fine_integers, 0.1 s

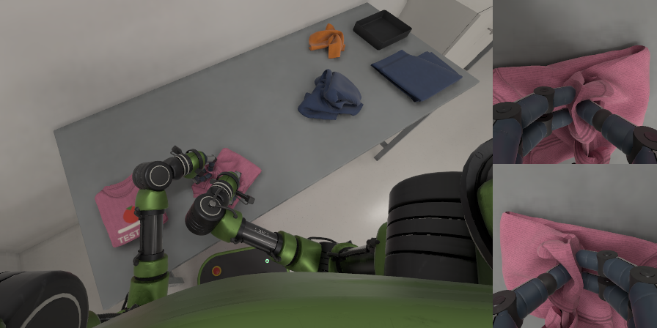R 357 -20 63, 29 -19 -94, -78 53 -34, 2, tips 0 -10 143, 12 9 144, -12 9 144. L 433 56 65, 19 -28 -94, 51 -79 34, 0, tips 0 9 142, 12 -7 144, -12 -8 144. Base. Camera 93 -11 772, 44 -8 -90, -18 -98 0
35720,-1979,6330,-13767,25941,-4541,151,0,-987,14257,1151,867,14405,-1151,881,14418,43293,5648,6535,26945,7963,1478,0,0,927,14221,1151,-711,14353,-1152,-779,14358,0,0,0

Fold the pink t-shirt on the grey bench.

34834,-1173,4988,-13764,25906,-4718,0,0,1109,13062,1151,-641,13694,-1152,-683,13650,42422,6557,5182,26880,7943,1490,0,0,-1015,13131,1152,598,13749,-1151,535,13757,5,-19,-2
